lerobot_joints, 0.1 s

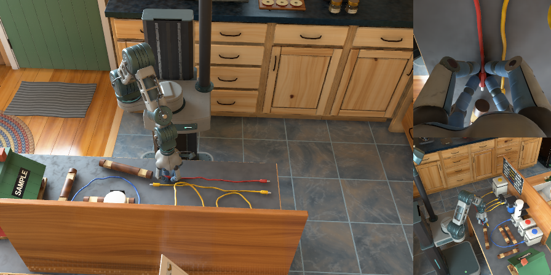R joints 75 -107 30 121 -1 29 81, 384 25 20, 0 1 -100, 67 -74 -1, 21, tips 0 -19 157, 20 0 157, 0 22 158, -20 0 158. Torso joints 591. Base. Camera 1458 170 1401, -68 0 -73, -1 100 1
{"j1.pos": 74.5, "j2.pos": -107.4, "j3.pos": 29.7, "j4.pos": 120.6, "j5.pos": -0.6, "j6.pos": 29.4, "j7.pos": 81.0, "grip.pos": 13, "thumb_x.pos": 0.0, "thumb_y.pos": -18.6, "thumb_z.pos": 157.1, "index_x.pos": 19.7, "index_y.pos": 0.0, "index_z.pos": 157.1, "middle_x.pos": 0.0, "middle_y.pos": 21.5, "middle_z.pos": 157.9, "ring_x.pos": -19.6, "ring_y.pos": 0.0, "ring_z.pos": 158.2, "t1.pos": 591.1, "forward.pos": 0.0, "left.pos": 0.0, "turn_left.pos": 0.0}

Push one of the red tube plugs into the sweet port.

{"j1.pos": 74.5, "j2.pos": -107.4, "j3.pos": 29.8, "j4.pos": 120.6, "j5.pos": -0.6, "j6.pos": 29.3, "j7.pos": 81.0, "grip.pos": 12, "thumb_x.pos": 0.0, "thumb_y.pos": -14.6, "thumb_z.pos": 157.1, "index_x.pos": 15.7, "index_y.pos": 0.0, "index_z.pos": 157.1, "middle_x.pos": 0.0, "middle_y.pos": 22.9, "middle_z.pos": 157.5, "ring_x.pos": -21.0, "ring_y.pos": 0.0, "ring_z.pos": 157.4, "t1.pos": 591.0, "forward.pos": 0.0, "left.pos": 0.0, "turn_left.pos": 0.0}
